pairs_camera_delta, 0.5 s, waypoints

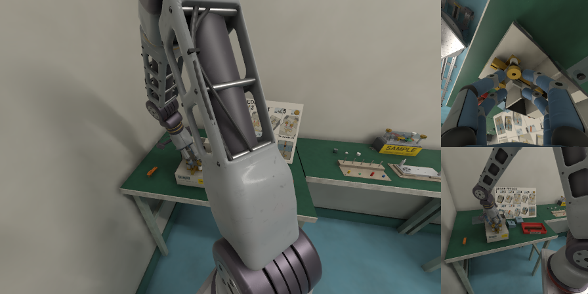R -122 40 709, 25 68 68, -50 -51 70, 27, tips 18 -22 147, 18 21 147, -18 21 146, -18 -21 146. Base. Head -50 37. Camera 1388, 0 -80 -60

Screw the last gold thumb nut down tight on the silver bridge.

position x=-13 y=-5 z=+6 rotation rx=+0.3 ry=-45.4 rz=-33.7 grip=+1 thumb thumb_x=+0 thumb_y=+1 thumb_z=+0 index index_x=+0 index_y=+0 index_z=+0 middle middle_x=+0 middle_y=+0 middle_z=+0 ring ring_x=+0 ring_y=+0 ring_z=+0 | base forward=+0 left=+0 turn_left=+0.0
